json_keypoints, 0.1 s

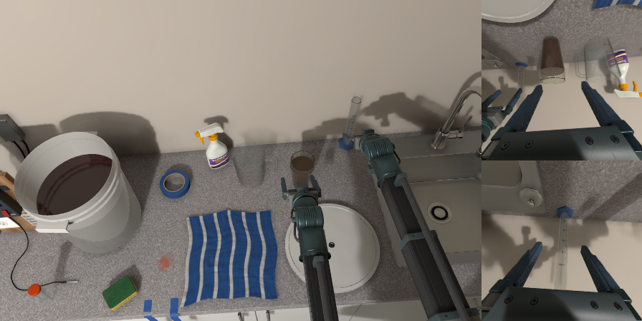R 845 -557 1074, 63 -39 -67, 54 84 1, 80. L 809 -272 1101, 72 -41 -56, 50 87 0, 80. Camera 329 138 2149, 51 -24 -83, -53 -84 -9
{"right": {"points": [769.5, -510.4, 1154.6, 817.8, -599.6, 1073.3, 871.5, -515.3, 1074.2]}, "left": {"points": [723.0, -222.1, 1168.2, 833.9, -228.3, 1100.7, 784.2, -315.0, 1101.0]}}

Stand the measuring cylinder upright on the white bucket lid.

{"right": {"points": [773.3, -512.5, 1154.1, 827.0, -593.3, 1073.0, 870.0, -525.9, 1073.7]}, "left": {"points": [723.1, -222.3, 1168.4, 833.9, -228.4, 1100.7, 784.2, -315.2, 1101.0]}}
